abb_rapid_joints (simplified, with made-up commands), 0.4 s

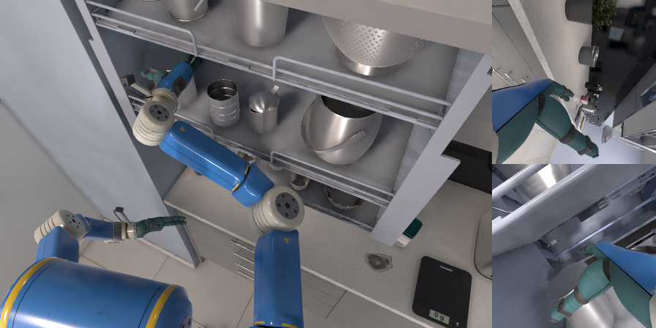R joints 94 11 -42 78 9 -82 135, 676 193 722, 68 70 -24, 73 -68 9, 96, tips 13 -12 123, 23 127 113, 4 140 113. L joints 50 50 -124 56 -124 -83 -14, 494 245 147, -2 -86 52, -62 41 66, 96, tips 15 13 123, 22 -106 124, 4 -107 125. Torso joints 862. Base. Camera 72 -205 1264, 54 19 -82, 27 -96 -4
T_ROB_R: MoveAbsJ [93.7,10.8,-41.7,78.2,8.8,-81.8,135.2], v10, fine, tool0;
T_ROB_R: g_MoveTo 96.0;
T_ROB_R: Set_thumb [12.6,-11.5,123.0];
T_ROB_R: Set_index [23.5,126.6,113.2];
T_ROB_R: Set_middle [4.1,139.7,113.5];
T_ROB_L: MoveAbsJ [49.8,49.7,-123.8,56.4,-124.5,-83.1,-14.5], v10, fine, tool0;
T_ROB_L: g_MoveTo 96.0;
T_ROB_L: Set_thumb [15.5,12.6,122.6];
T_ROB_L: Set_index [21.6,-105.8,124.1];
T_ROB_L: Set_middle [4.3,-106.6,125.3];
Set_torso [861.7];
Set_base [0.0,0.0,0.0];

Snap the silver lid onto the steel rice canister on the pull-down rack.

T_ROB_R: MoveAbsJ [90.3,16.0,-39.7,99.7,10.6,-97.5,135.4], v300, fine, tool0;
T_ROB_R: Set_thumb [12.3,-11.7,122.9];
T_ROB_R: Set_index [23.4,126.8,113.6];
T_ROB_R: Set_middle [3.6,138.9,113.3];
T_ROB_L: MoveAbsJ [49.8,49.8,-123.9,56.3,-124.5,-83.2,-14.4], v10, fine, tool0;
T_ROB_L: Set_index [21.5,-106.0,124.1];
T_ROB_L: Set_middle [4.4,-107.1,125.1];
Set_base [0.0,0.1,0.0];
